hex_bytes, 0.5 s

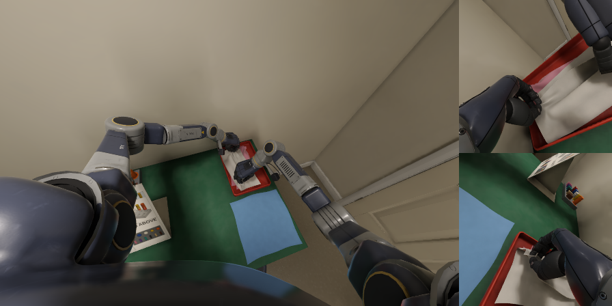R 71 704 310, 0 100 0, -97 0 -25, 0, tips 17 46 120, 21 60 124, 4 59 124, -13 57 122, -28 59 109. L 13 696 485, -3 100 7, -94 0 -34, 0, tips 17 -45 121, 21 -59 125, 4 -55 124, -12 -53 122, -27 -54 109. Base. Head 12 56. Camera 758, 0 83 56, 100 0 0

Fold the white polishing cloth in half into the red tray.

7F1776857800800800FF080080080080080080080080080080080080080080080080976286B8067EF802FFF800800800800800800800800800800800800800800800800800800800800
